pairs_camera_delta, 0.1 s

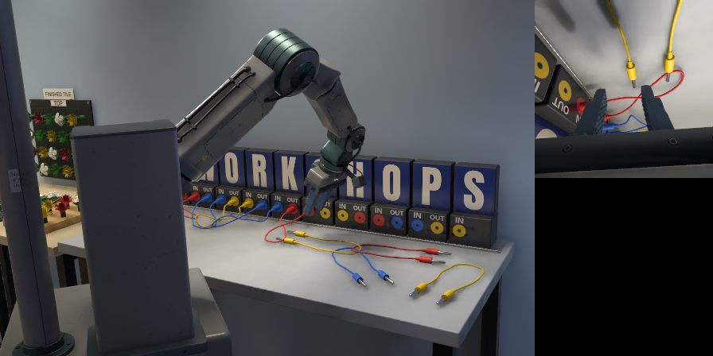R 117 75 1434, -29 80 53, -68 21 -70, 38. Base. Camera 1371, -5 -97 -23

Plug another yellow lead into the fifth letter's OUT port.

position x=+3 y=+4 z=-7 rotation rx=-0.3 ry=-5.3 rz=-1.3 | base forward=+0 left=+0 turn_left=+0.0
